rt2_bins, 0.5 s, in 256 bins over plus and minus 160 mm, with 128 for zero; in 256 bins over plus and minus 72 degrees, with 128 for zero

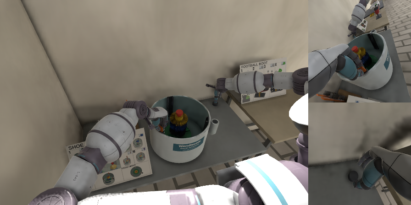R 898 -296 71, 0 -1 -100, 70 -72 1, 60, tips 21 18 153, 34 98 155, 9 98 154. L 570 298 291, 4 -7 -100, -48 87 -8, 1, tips 22 -47 153, 33 -68 155, 10 -67 155. Base. Camera -14 474 1021, 72 -18 -67, -27 -96 -3

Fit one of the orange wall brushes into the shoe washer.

0 128 128 128 128 128 128 127 128 128 128 128 128 128 128 128 128 129 128 149 128 128 128 247 125 144 133 129 120 130 129 120 131 128 128 128
